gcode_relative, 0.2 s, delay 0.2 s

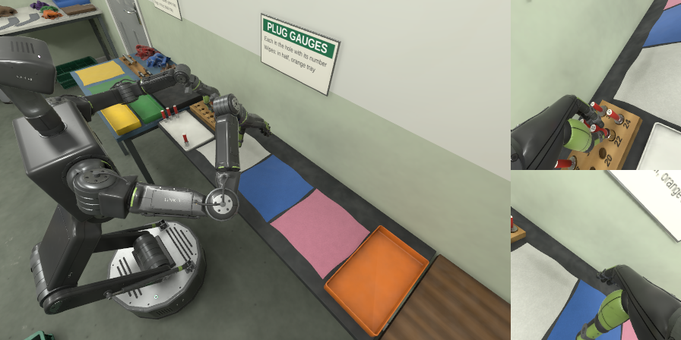R 555 -213 178, 0 0 -100, 100 0 0, 96, tips 15 -12 123, 21 106 124, 4 106 125, -13 107 122, -28 104 102. L 607 147 93, 4 0 -100, -87 49 -3, 5, tips 15 -37 124, 23 -54 125, 6 -59 126, -10 -43 56, -22 -42 51. Base. Camera 123 -766 794, 41 51 -75, 77 -64 -1

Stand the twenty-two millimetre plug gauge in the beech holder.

T2 G91 G1 X0.0 Y0.0 Z-4.5 A0.0 B0.0 C0.0 S0.0
